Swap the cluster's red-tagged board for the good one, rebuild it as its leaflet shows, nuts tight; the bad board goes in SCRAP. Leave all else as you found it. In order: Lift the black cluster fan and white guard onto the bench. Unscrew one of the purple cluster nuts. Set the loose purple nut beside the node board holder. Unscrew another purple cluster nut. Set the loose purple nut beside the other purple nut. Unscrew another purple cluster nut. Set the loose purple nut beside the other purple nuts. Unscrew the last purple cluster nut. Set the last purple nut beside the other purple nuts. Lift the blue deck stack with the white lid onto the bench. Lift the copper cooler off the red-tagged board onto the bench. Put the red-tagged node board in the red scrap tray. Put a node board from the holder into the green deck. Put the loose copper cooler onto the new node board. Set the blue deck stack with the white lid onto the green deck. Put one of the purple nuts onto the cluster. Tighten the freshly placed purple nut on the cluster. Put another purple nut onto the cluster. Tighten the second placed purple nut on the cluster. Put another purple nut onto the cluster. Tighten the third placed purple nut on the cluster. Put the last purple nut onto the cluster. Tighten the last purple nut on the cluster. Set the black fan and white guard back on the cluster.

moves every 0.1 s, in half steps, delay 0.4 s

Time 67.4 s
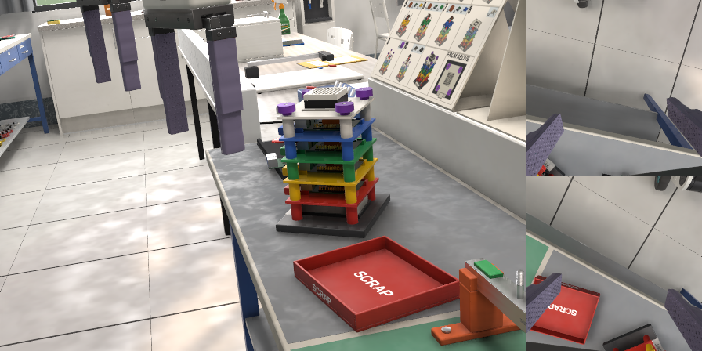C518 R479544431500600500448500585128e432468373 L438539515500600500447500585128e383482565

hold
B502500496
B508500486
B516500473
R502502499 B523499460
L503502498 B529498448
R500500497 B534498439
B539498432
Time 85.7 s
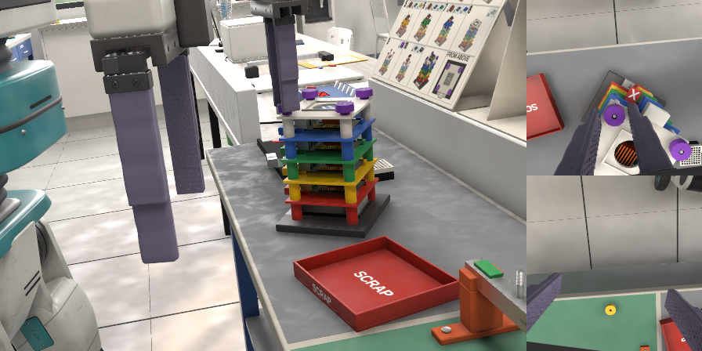C518 R479544370500600500505500600128e408468348 L505548479500600500487500599034e476488548

L500500500502616499500
L500500500500616500500
L500500500500616500500e500498500
L500502500500614500500
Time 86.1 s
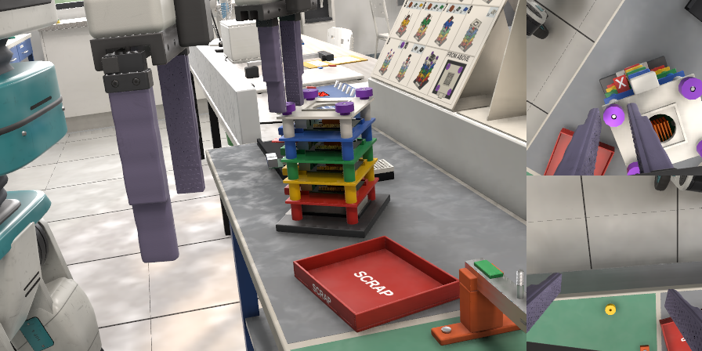C518 R480544370500600500505500600128e408468348 L505548479500600500568500574034e476488548

L500500500500614500500
L500500500500616500500e500500500
L500500500499616498500
L500500500499616498500
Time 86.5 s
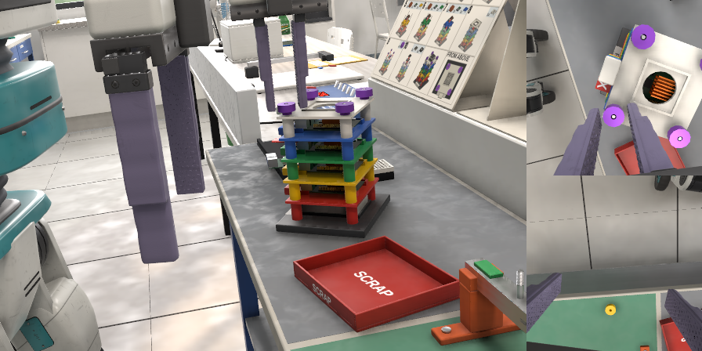C518 R479544370500600500505500600128e408468348 L505548479500600500600500495034e476488547

L500502500500614500500e500502500
L500500500500614500500
L500500500500616500500
L500500500500608500500e500498497
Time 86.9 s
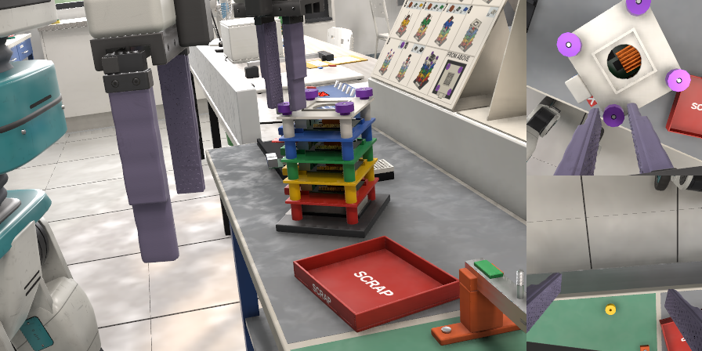C518 R479544370500600500505500600128e408468348 L505548478500600500561500421034e476489547

L500500500500566500500
L500498500500524500500
hold
hold
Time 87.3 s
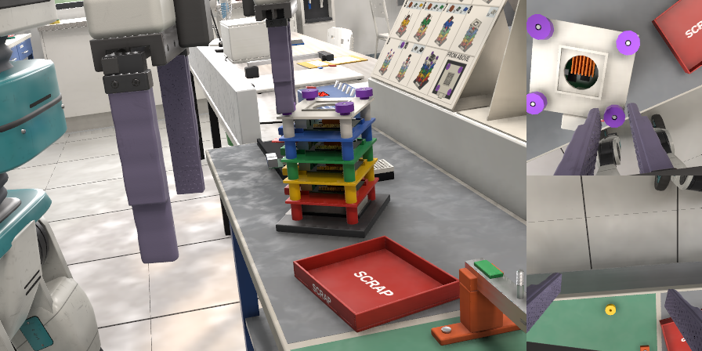C518 R479544370500600500505500600128e408468348 L505548479500600500479500402034e476489548

L500502500500498500488
hold
L500500500
hold
L500500500500492500500
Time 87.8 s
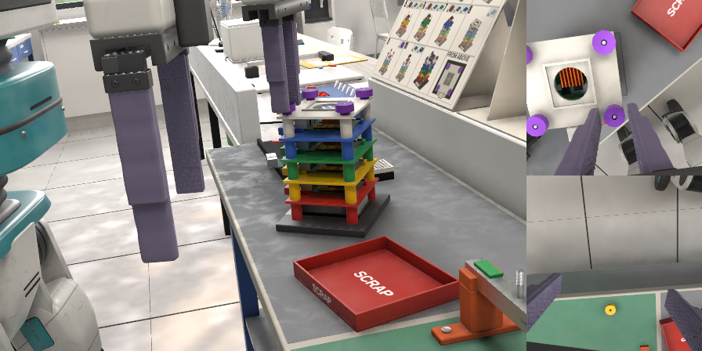C518 R479544370500600500505500600128e408468348 L505548479500600500460500408034e476489547

L500500500500452500496
L500500500500408500500
L500500500500388500500e500496500
L500500500500386500500
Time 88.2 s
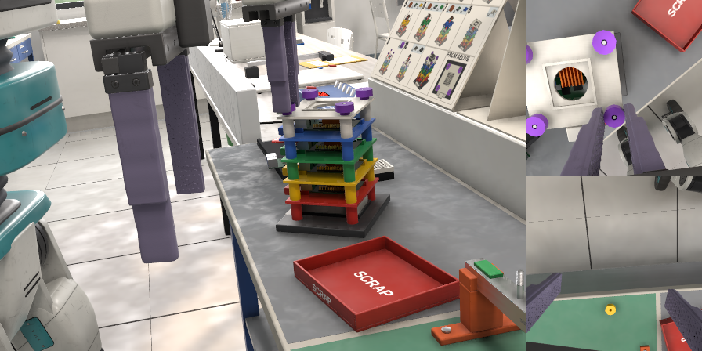C518 R479544370500600500505500600128e408468348 L505548479500600500461500408025e476489547

L500500500500386500500
L500500500500384500500e500494500
L500500500500384500500
L500500500500384500500
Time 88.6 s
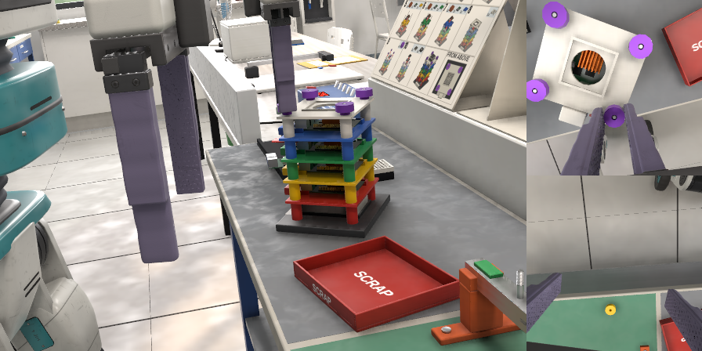C518 R479544370500600500505500600128e408469348 L505548479500600500517500401025e476489548

L502500499500384500500
L502500499500384500500
L502500499500384500500e500494497
L502500499500384500500
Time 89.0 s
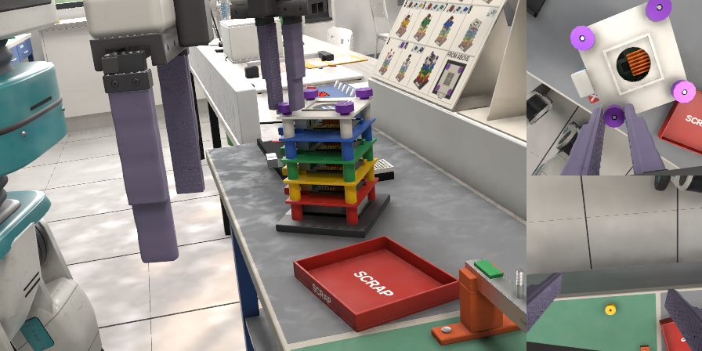C518 R479544370500600500505500600128e408469348 L505548479500600500586500449025e476488548

L502500499500384500500
L502500499500384500500e500494497
L502500499500384500500
L502500499500384500500
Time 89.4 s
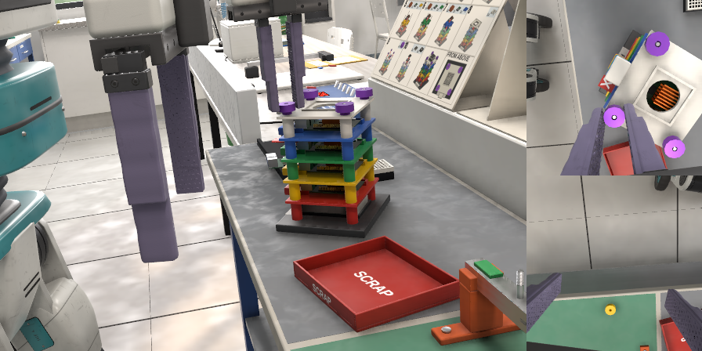C518 R479544370500600500505500600128e408469348 L505548479500600500594500533025e476488548

L502500499500384500500
L502500499500384500500e500494497
L502500499500384500500
L502500499500384500500
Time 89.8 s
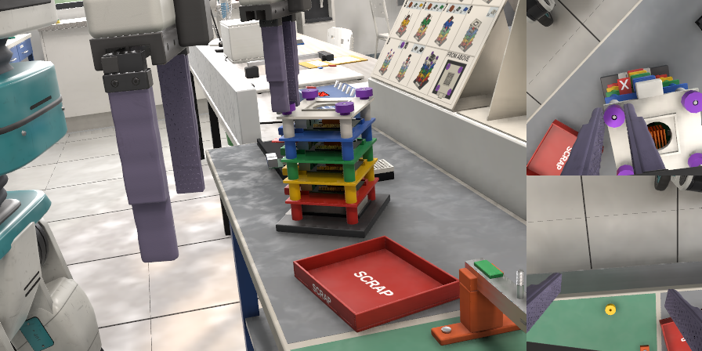C518 R479544370500600500505500600128e408468348 L505548479500600500535500594025e476487548

L501500502500384500500
L501500502500384500500e500494503
L500500500500384500500
L500502500500392500500
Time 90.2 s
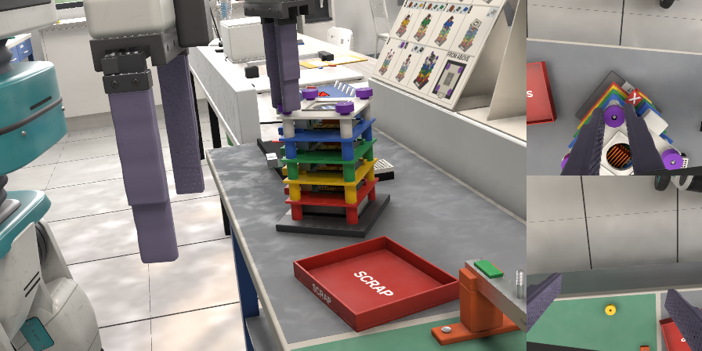C518 R479544370500600500505500600128e408468348 L505548478500600500450500587025e476487547

L500502500500434500500
L500502500500476500500
hold
hold
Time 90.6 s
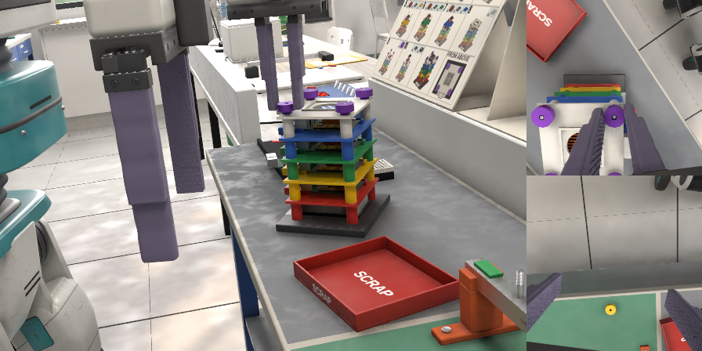C518 R479544369500600500505500600128e408468348 L505548478500600500402500518025e476486548

L500502500500504500514
L500502500500512500508
L500502500500552500500e500494497
L500502500500592500500
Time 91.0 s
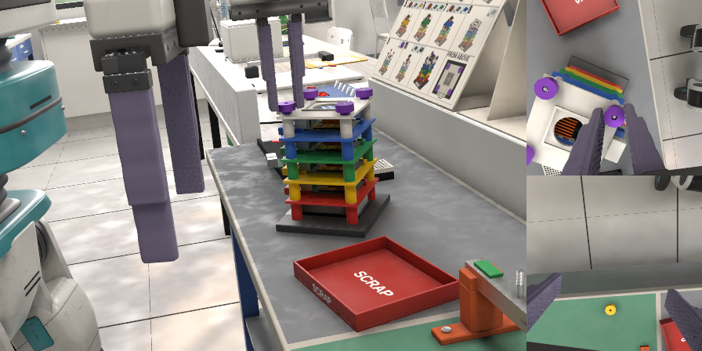C518 R479544370500600500505500600128e408468348 L505548478500600500401500487025e476487548

L500498500500612500500
L500498500500616500500
L500500500500616500500e500498497
L500500500500614500500
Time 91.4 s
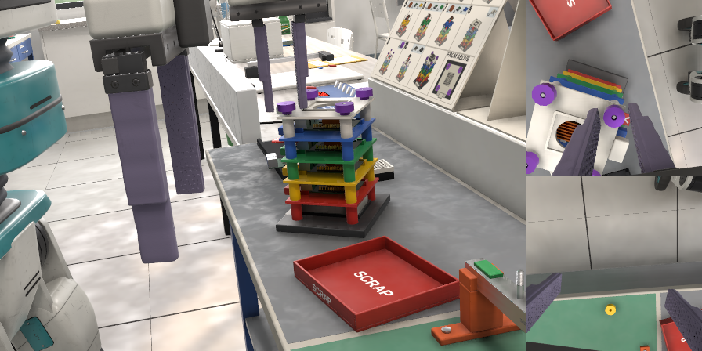C518 R479544370500600500505500600128e408468348 L505548479500600500400500505039e476486548

L500500500500614500500
L500502500500616500500
L502500499500616500500e500500497
L502500499500616500500
